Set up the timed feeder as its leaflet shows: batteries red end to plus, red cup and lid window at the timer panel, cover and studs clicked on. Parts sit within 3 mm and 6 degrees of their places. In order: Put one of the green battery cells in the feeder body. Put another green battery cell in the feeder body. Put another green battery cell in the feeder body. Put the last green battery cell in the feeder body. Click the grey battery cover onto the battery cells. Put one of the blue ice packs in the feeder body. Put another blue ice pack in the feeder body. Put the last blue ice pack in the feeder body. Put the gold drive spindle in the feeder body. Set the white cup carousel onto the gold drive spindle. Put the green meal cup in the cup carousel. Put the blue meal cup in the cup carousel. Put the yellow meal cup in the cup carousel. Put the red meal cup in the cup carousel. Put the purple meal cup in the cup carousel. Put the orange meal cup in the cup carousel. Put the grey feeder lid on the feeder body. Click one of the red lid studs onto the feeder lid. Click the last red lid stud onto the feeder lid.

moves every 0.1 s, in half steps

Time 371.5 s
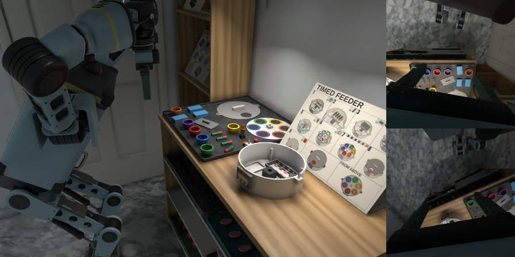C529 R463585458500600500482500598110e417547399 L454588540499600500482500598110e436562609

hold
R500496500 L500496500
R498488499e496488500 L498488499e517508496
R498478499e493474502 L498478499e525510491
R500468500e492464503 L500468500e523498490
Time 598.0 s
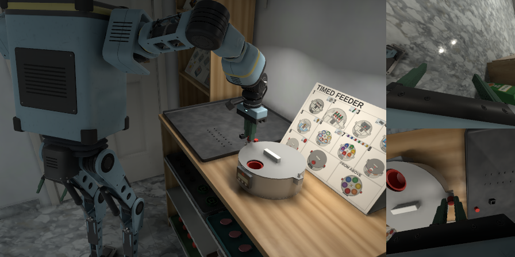C529 R549642485499600501449498586016e510535442 L314755536463576447409459505110e323637567

hold
R498536499
R498528499
R498518499
R498510499
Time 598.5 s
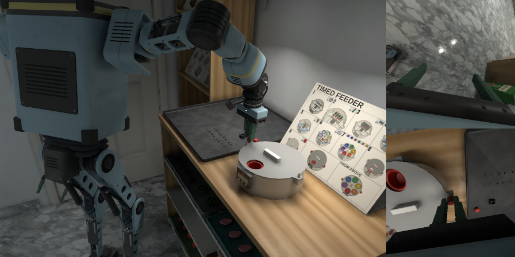C529 R549642485498600501449498586016e510535442 L314755536463576447409459505110e323637567

R498504499
R497498501
R497496501
hold
hold
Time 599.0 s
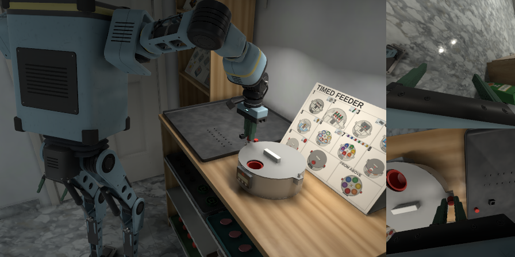C529 R549641485498600501449498586016e510534442 L315755536463576447409459505110e323637568

R500500500
hold
hold
R500496500
R500492500
hold
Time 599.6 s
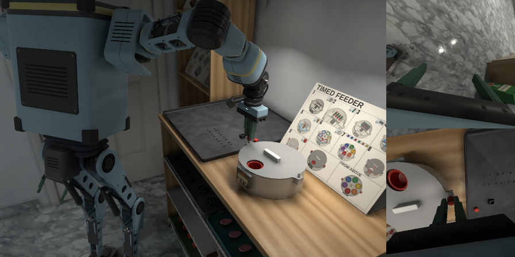C529 R549640485497600501449498586016e510534442 L315755536463576447409459505110e323637568

R500498500
hold
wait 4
R500504500501502498500
R502510501501502496500
R502514501
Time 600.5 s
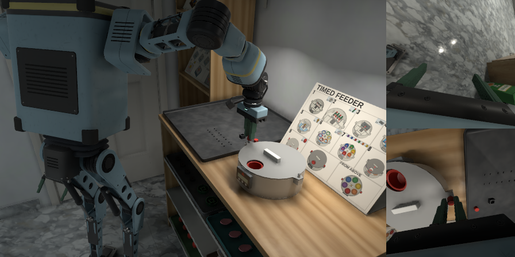C529 R549641486499600502450498587016e510534442 L315755536463576447409459505110e323637567

R500516500
R500520500
R500526500
R500530500
R500536500
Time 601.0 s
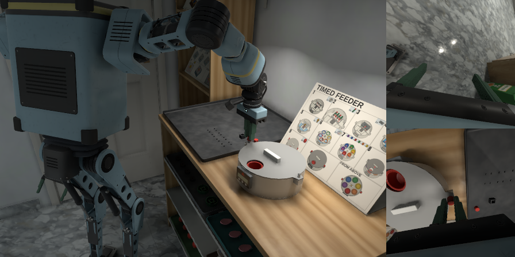C529 R549642486500600502450498587016e510534442 L314755536463576447409459505110e323637567

R498540499
R498546499
R498550499
R507506498500500500500
hold
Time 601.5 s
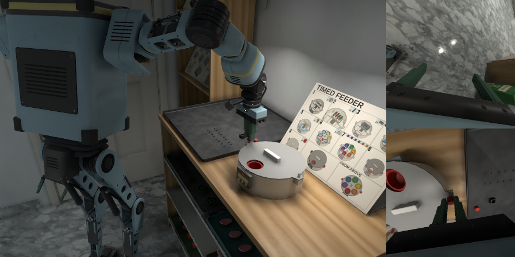C529 R549642486501600502450498587016e510534443 L314755536463576447409459505110e323637567

L503498503
hold
hold
hold
R504504500
R503502499
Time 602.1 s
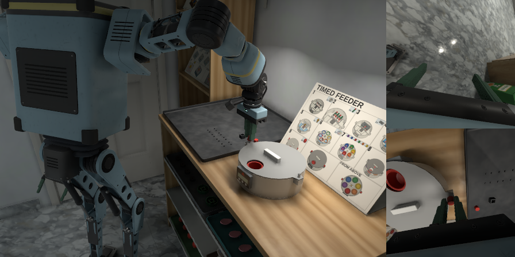C529 R549642486501600502450498587016e510534443 L314755536463576447409459505110e323637567

hold
R503500499501500498500
R503500499502500494500
R503500499504500491500
R503500499506500490500
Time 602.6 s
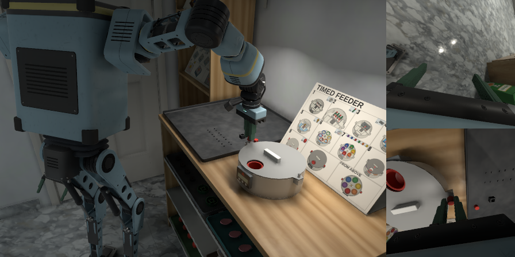C529 R549642486504600504450498587016e509533442 L315755536463576447409459505110e323637567

R503500497507500488500
R501500496508500486500
R501500496508500484500
R501500496508500484500
R501500496508500484500
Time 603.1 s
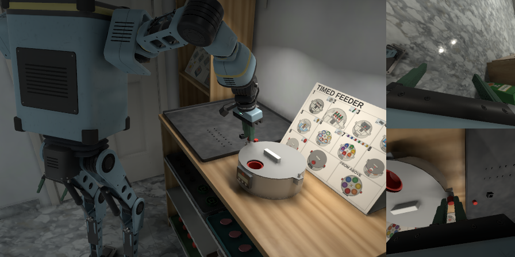C529 R549641486517598513450497587016e504531438 L315755536463576447409459505110e323637567

R501502496508500484500
R500502494508500484500
R500502494508502484500
R500502494508502486500
R500502494505500487500
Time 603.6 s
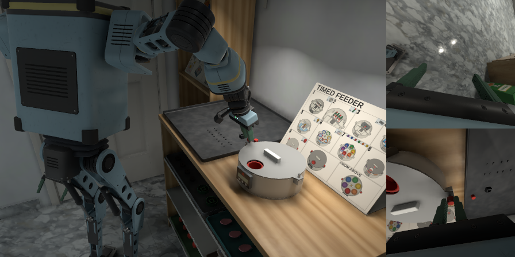C529 R549642486531593522450496587017e498534432 L315755536463576447409459505110e323637567

R500502494504500489500
R498502493504502491500
R498502493502502494500
hold
hold
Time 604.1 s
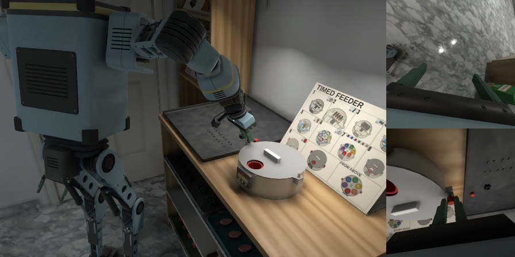C529 R549641486538589526450496587017e492539428 L315755536463576447409459505110e323637567

hold
hold
hold
R501506496
R500512494
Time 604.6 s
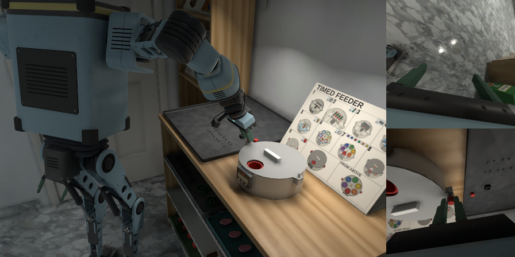C529 R549642486537589525450496587016e492539428 L315755536463576447409459505110e323637567

R500514494500500500500
R500514494
R500514494
R500520494
R500524494
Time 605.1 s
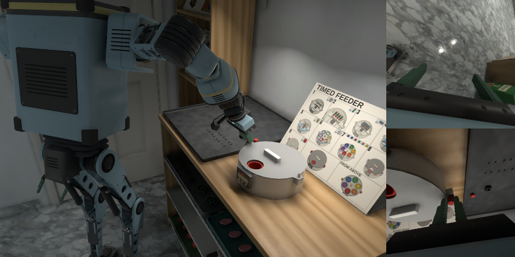C529 R549643486539588527450496586016e492542427 L314755536463576447409459505110e323637567

R500526494
hold
hold
hold
R500518494
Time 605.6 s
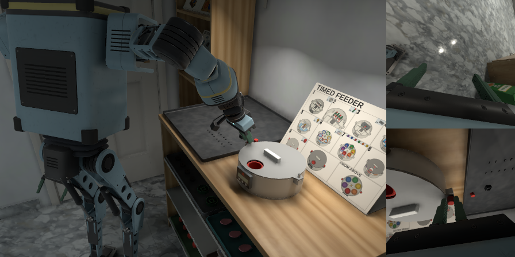C529 R549643486540588527450496586016e491542426 L314755536463576447409459505110e323637567

R500512494 L502498501
R500504494
R500498494
hold
hold
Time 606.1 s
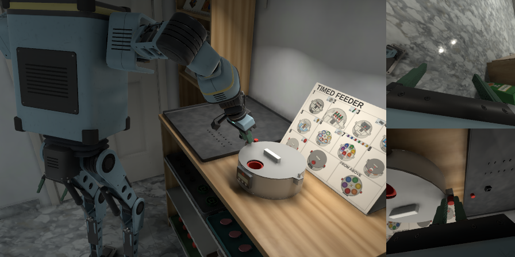C529 R548643486537589526450496586016e493540428 L315755536463576447409459505110e323637568

hold
hold
R502500494498502499510
R502500494498502499509
hold
R500502500
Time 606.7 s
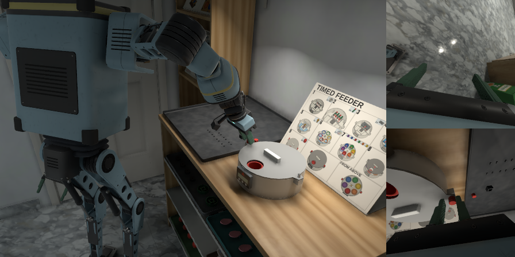C529 R549643485538589525450497587025e492540427 L315755536463576447409459505110e323637568

R499498502
R499484502
R502468505499498502500
R511458521495492507500e529442535
R520456542491484512503e554432560
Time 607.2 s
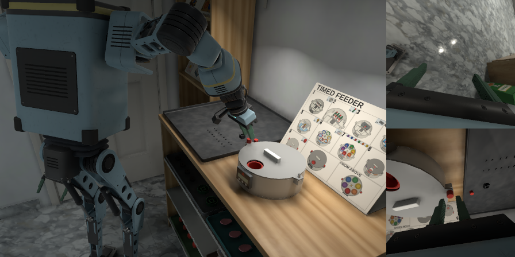C529 R549637487535590525448497586025e495533431 L314755536463576447409459505110e323637567

R526472560487480516500e568448572
R526490564484478519500e570482568
R524502563484478519500
R524508563484478518500
R525514562483478517500
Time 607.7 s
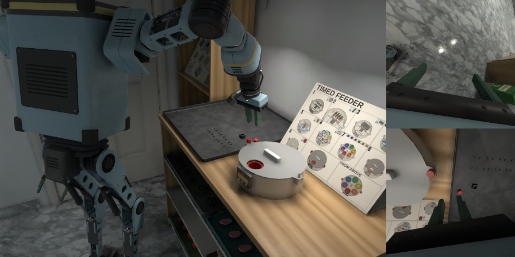C529 R556635503516597516432499573028e512529447 L315755536463576447409459505110e323637567

R526520560481478516503
R524530559481478516500
R524542554482480514500
R518552537486486507500
R510558519492492503500
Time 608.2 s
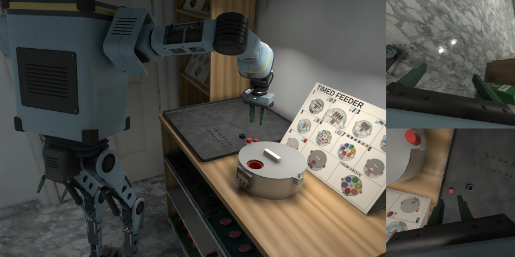C529 R562644517501600501419500559031e527545462 L315755536463576447409459505110e323637567

R504554506
R502546501
R500532500
R500520500
R500510500
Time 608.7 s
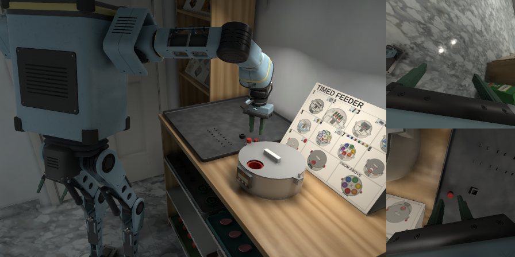C529 R563655518501600500419501558031e530551467 L315755536463576447409459505110e323637567

hold
hold
hold
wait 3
R500514500
R503526499
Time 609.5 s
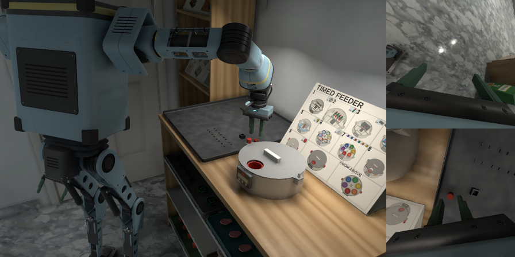C529 R562657518501600500419501558031e530552467 L314755536463576447409459505110e323637567

R501534498
R500534500
R500528500
R501518498
R500508500
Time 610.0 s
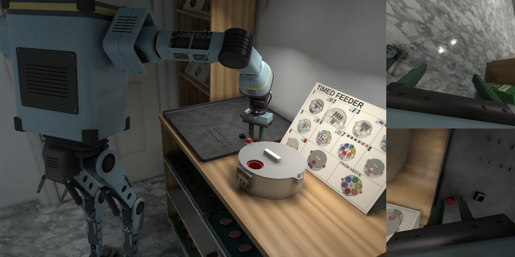C529 R563664518501600500419501558031e532556470 L315755536463576447409459505110e323637567

hold
hold
R500500500499498502478
hold
R500500500500500500500
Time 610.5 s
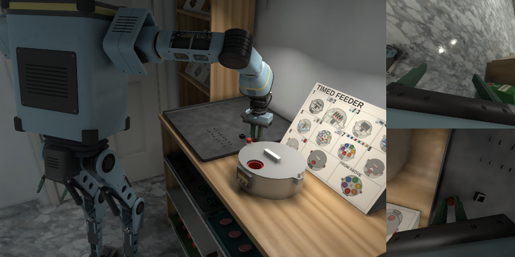C529 R563664518500600500418500558017e532556470 L315755536463576447409459505110e323637567

hold
hold
hold
R500482500
R500462500
R501438498
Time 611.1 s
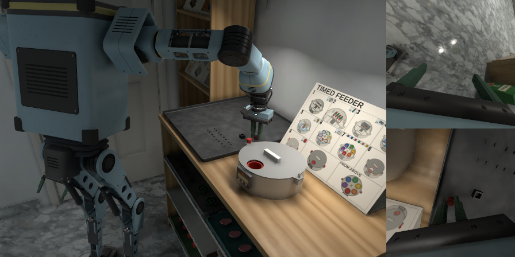C529 R563659518500600500418500558017e531554469 L315755536463576447409459505110e323637567

R500420494
R504408480e476452458
R506410464
R511428440502498501500
R514450422499496502500
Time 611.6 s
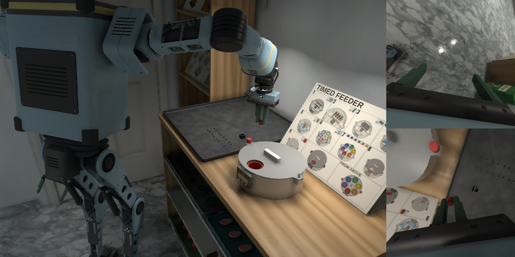C529 R565637507501600500418501557017e524541458 L315755536463576447409459505110e323637567

R517472408
R520490400500496500500
R521500399
R518502400500498500500
R519502398498496499500
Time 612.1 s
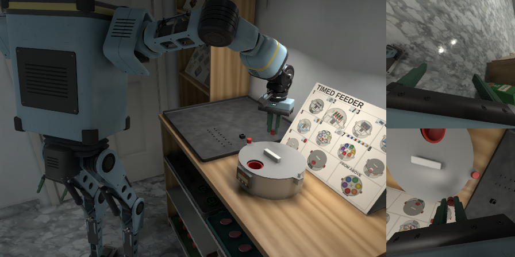C529 R570635481500600500416500554017e517534450 L315755536463576447409459505110e323637567

R518502400
R518502400500496500500
R518502400500496500500
R518502400
R517502403498498499500
